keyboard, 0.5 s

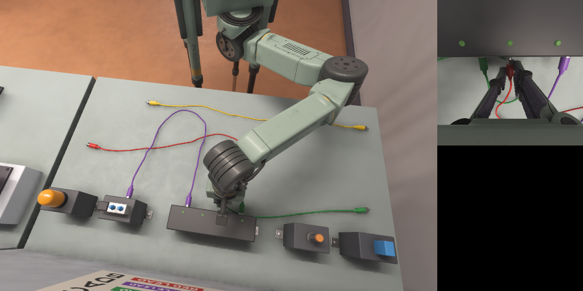R 12 613 90, -1 100 -9, -99 0 15, 14. Base. Camera 677, -1 93 38, 100 1 0

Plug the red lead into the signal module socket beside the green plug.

> a2 s16 x14
